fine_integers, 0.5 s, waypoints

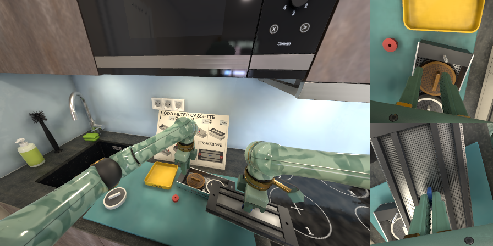R 423 -120 113, 0 -2 -100, -99 16 -1, 5. L 531 116 107, -1 -1 -100, 99 -16 -1, 27. Base. Camera 141 22 538, 87 22 -45, 24 -97 0
42298,-11983,11325,20256,-23912,240,502,53070,11550,10711,-23952,-20294,171,2707,0,0,0

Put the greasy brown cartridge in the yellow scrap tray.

39047,-15872,11458,20202,-23827,116,24,54541,8613,9502,-23960,-20376,100,2707,20,-20,2
